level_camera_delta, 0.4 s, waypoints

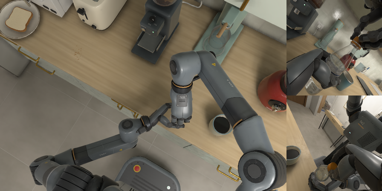R 116 939 163, 0 100 0, -2 0 -100, 22, tips 15 25 123, 25 63 124, 6 64 124, -14 58 121. L 133 1063 159, 95 17 -27, -27 0 -96, 39, tips 16 -18 123, 26 -73 124, 6 -75 124, -16 -81 121. Camera 1183, -2 97 23, 100 2 0

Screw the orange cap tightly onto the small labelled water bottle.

R498502500500580500485t505535487i498480492m500488495r499501500 L500499500500500501485t507471493i499514498m500509497r499505499
